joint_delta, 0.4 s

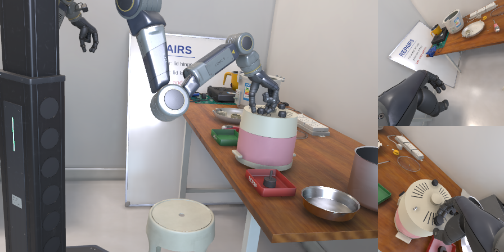R joints 93 31 -59 107 19 -85 17, 388 -503 207, 0 0 -100, 75 -66 0, 34, tips 15 23 124, 24 71 125, 6 71 125, -10 40 66, -21 39 59. L joints 60 33 -30 127 41 -115 -3, 386 310 314, 0 0 -100, -100 9 0, 23, tips 15 -28 124, 24 -66 126, 7 -66 125, -10 -40 66, -22 -39 60. Torso joints 638. Base. Camera -731 -883 460, 83 48 -28, 52 -85 9

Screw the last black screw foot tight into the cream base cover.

R500500500500500500500491t500504500i500494500m500495500r500500499l500500499 L500500500500500500500501t500500500i500500500m500500500r500500500l500500500 B500500500
